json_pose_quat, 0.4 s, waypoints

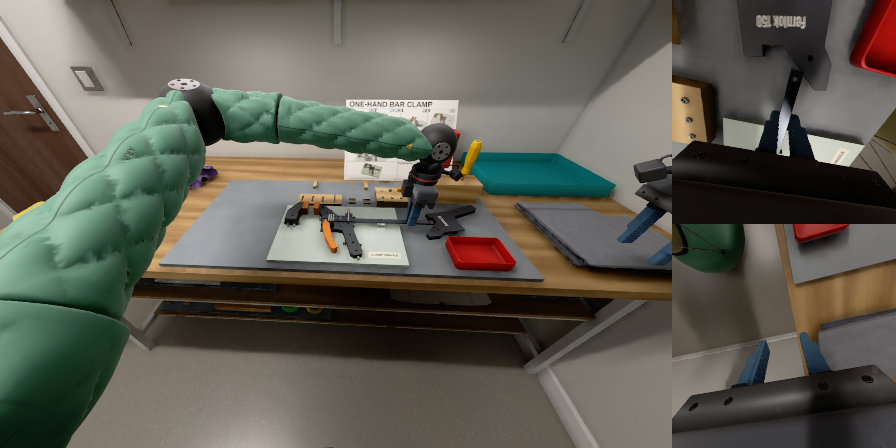R 453 -521 154, 0 0 -100, 100 0 0, 43. L 654 -182 49, 0 5 -100, -100 0 0, 15. Base. Head 3 39. Camera 145 -1 434, 78 5 -63, 5 -100 -1
{"right": {"position": [0.453, -0.521, 0.154], "rotation": [0.001, -0.707, -0.707, 0.001], "gripper": 0.043}, "left": {"position": [0.654, -0.182, 0.049], "rotation": [0.018, -0.706, 0.707, 0.016], "gripper": 0.015}, "base": [0.000, 0.000, 0.000], "head": [0.055, 0.672]}

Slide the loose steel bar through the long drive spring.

{"left": {"position": [0.653, -0.171, 0.050], "rotation": [0.020, -0.706, 0.707, 0.018], "gripper": 0.000}}
